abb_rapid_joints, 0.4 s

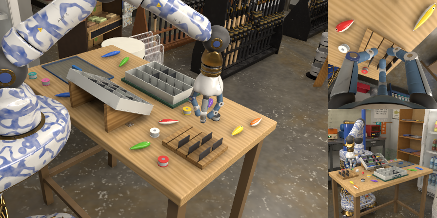R joints 21 46 -27 77 23 61 38, 503 -334 95, 1 1 -100, 1 -100 -1, 25, tips 0 -21 147, 18 10 146, -17 11 146. Torso joints 504. Base. Camera -226 -801 647, 64 56 -53, 68 -73 6
MoveAbsJ [21.3,46.5,-26.5,77.3,22.6,61.4,37.8], vmax, fine, tool0;
g_MoveTo 24.9;
Set_thumb [0.0,-20.8,146.9];
Set_index [17.7,9.8,146.4];
Set_middle [-17.2,10.7,146.2];
Set_torso [504.0];
Set_base [0.0,0.0,0.0];

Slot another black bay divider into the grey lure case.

MoveAbsJ [25.4,48.4,-26.3,74.7,22.6,61.9,34.2], vmax, fine, tool0;
g_MoveTo 24.7;
Set_thumb [0.0,-21.1,146.4];
Set_index [17.1,9.8,146.2];
Set_middle [-17.4,10.6,146.1];
Set_base [-0.1,0.0,0.0];
